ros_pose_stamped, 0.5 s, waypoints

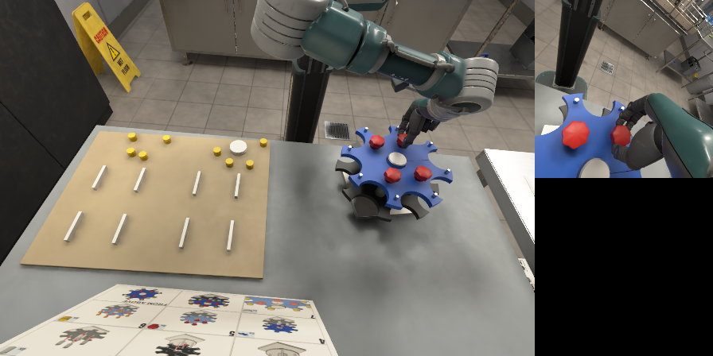R 413 77 154, 8 -5 -100, -86 50 -10, 26, tips 14 26 124, 25 66 125, 6 67 125, -10 40 62, -21 39 56. Base. Camera 808 -357 611, -58 13 -81, 17 98 4
pose: {position: {x: 0.4126, y: 0.0771, z: 0.1538}, orientation: {x: -0.497, y: 0.866, z: -0.043, w: 0.023}}
gripper: {position: 0.0259}
thumb: {thumb_x: 0.0143, thumb_y: 0.0257, thumb_z: 0.1241}
index: {index_x: 0.0246, index_y: 0.0661, index_z: 0.1253}
middle: {middle_x: 0.0059, middle_y: 0.0670, middle_z: 0.1246}
ring: {ring_x: -0.0096, ring_y: 0.0402, ring_z: 0.0619}
little: {little_x: -0.0207, little_y: 0.0392, little_z: 0.0558}
base: {forward: 0.0000, left: 0.0000, turn_left: 0.000}

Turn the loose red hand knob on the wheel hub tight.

pose: {position: {x: 0.4141, y: 0.0780, z: 0.1537}, orientation: {x: -0.055, y: 0.997, z: -0.048, w: 0.004}}
gripper: {position: 0.0110}
thumb: {thumb_x: 0.0212, thumb_y: 0.0706, thumb_z: 0.1022}
index: {index_x: 0.0201, index_y: 0.0428, index_z: 0.1164}
middle: {middle_x: 0.0050, middle_y: 0.0452, middle_z: 0.1147}
ring: {ring_x: -0.0095, ring_y: 0.0411, ring_z: 0.0573}
little: {little_x: -0.0211, little_y: 0.0405, little_z: 0.0518}
base: {forward: 0.0000, left: 0.0001, turn_left: 0.000}
